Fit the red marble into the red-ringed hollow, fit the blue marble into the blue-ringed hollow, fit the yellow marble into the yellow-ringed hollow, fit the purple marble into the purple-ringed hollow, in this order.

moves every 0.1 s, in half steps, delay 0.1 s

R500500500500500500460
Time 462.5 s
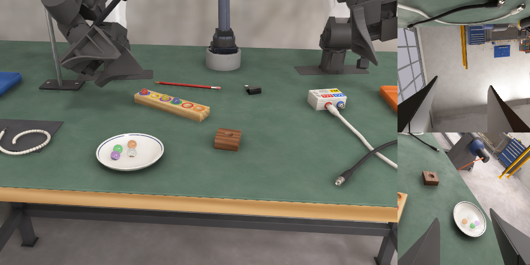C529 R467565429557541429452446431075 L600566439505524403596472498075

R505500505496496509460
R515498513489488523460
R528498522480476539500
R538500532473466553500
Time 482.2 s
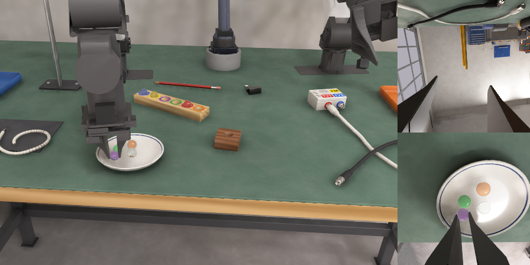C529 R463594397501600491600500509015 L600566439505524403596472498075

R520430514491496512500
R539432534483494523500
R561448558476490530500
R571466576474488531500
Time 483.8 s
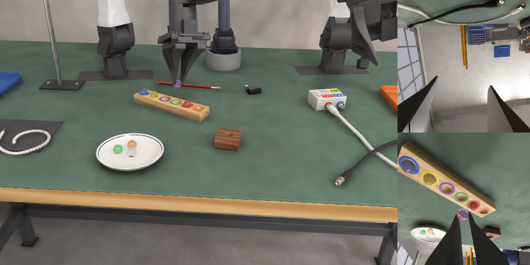C529 R485583451501594465596508526015 L600566439505524403596472498075

R483526506
hold
R498502500500500498500
hold
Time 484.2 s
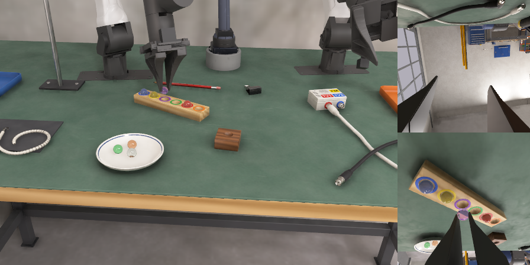C529 R480587453511594467596499528015 L600566439505524403596472498075

R498502500
R500516500
R500528500502500500500
R500528500
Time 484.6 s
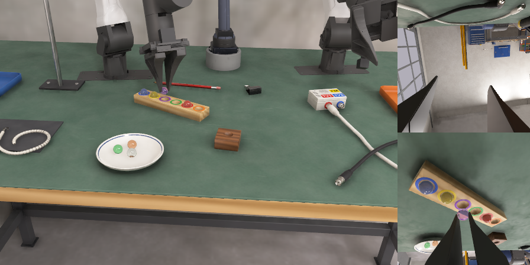C529 R480588453511594467596499528015 L600566439505524403596472498075

R500520500500500502511
hold
R500504498500500500500
hold
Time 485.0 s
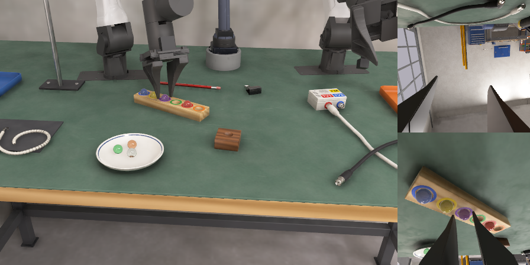C529 R480591453510594467596499527026 L600566439505524403596472498075

hold
hold
R500474500
R501440498500500498534
R503406497
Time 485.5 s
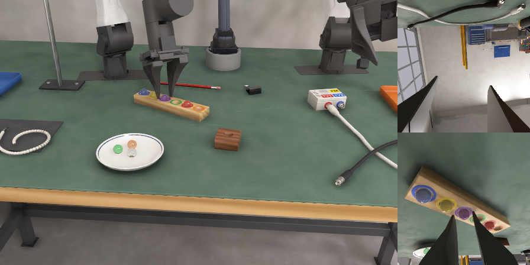C529 R480589453510594468596499527026 L600566439505524403596472498075

R502394500
R497412507
R494440512498500500500
R494468512
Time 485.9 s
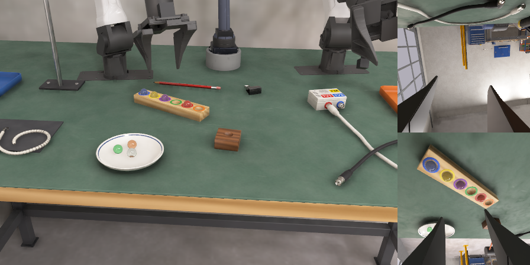C529 R480572453512594466596498528060 L600566439505524403596472498075

hold
hold
hold
hold
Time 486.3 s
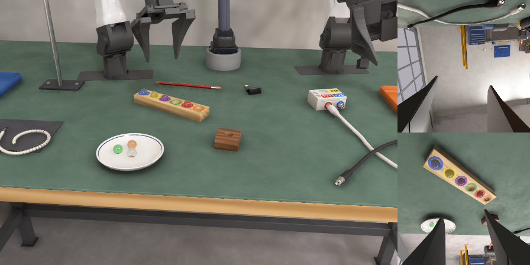C529 R479570454511594467596499528060 L600566439505524403596472498075

hold
hold
hold
hold
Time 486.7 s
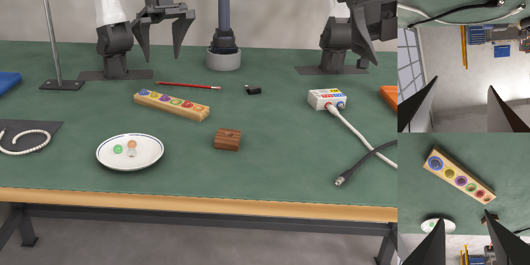C529 R480570454511594467596499528060 L600566439505524403596472498075

hold
hold
hold
hold
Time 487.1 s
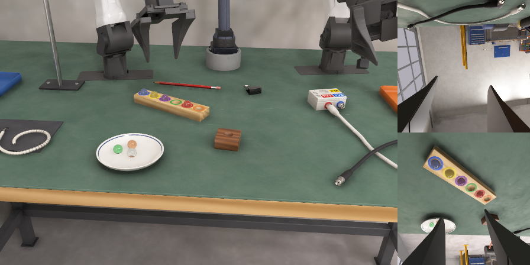C529 R480570454511594467596499528060 L600566439505524403596472498075

done
